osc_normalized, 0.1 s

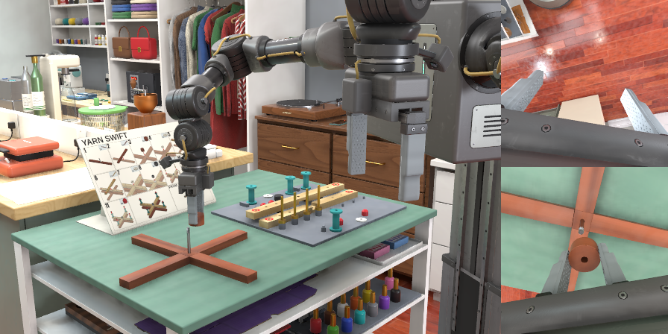R 453 -404 120, 0 1 -100, -52 -85 -1, 38. L 401 410 421, 0 0 -100, 0 100 0, 110. Base. Camera 744 1009 600, -29 -93 -24, -95 30 -1

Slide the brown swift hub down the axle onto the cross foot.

[0.024, -0.017, -0.008, 0.000, 0.000, 0.000, 0.49, 0.000, 0.000, 0.000, 0.000, 0.000, 0.000, -1.00, 0.000, 0.000, 0.000]
